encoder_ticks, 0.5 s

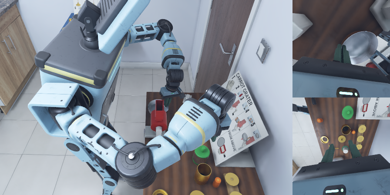R joints 112 36 -82 87 -85 102 -57, 520 -203 1131, 1 0 -100, 94 34 1, 45. L joints 96 48 -109 118 -97 68 13, 348 192 873, -14 -9 -99, -83 -54 17, 3. Torso joints 488. Base. Camera 385 -692 1798, -13 70 -70, 98 18 0
3323,2455,1110,3042,1086,3208,1394,45,3144,2592,811,3388,943,2827,2198,3,488,0,0,2048

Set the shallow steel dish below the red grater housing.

3323,2455,1110,3044,1086,3208,1395,45,3108,2533,820,3363,913,2803,2303,0,489,0,0,2048
